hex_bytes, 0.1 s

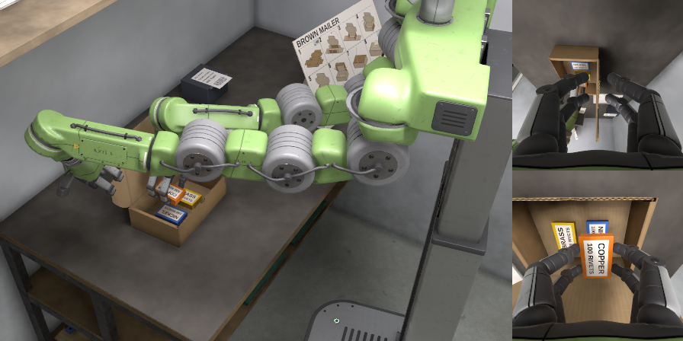R -221 1095 1170, -11 99 6, -46 0 -89, 44, tips 19 -31 146, 18 29 146, -18 28 146, -18 -31 146. L -351 985 1081, 22 88 41, -88 0 47, 26, tips 19 21 146, 18 -21 147, -18 -21 147, -18 21 147. Base. Camera 1202, 0 66 75, 100 0 0

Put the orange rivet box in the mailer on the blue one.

8068018C28038877FEC45800800800800800800800800800800800800800800800800800800CA8800800800800800800800800800800800800800800800
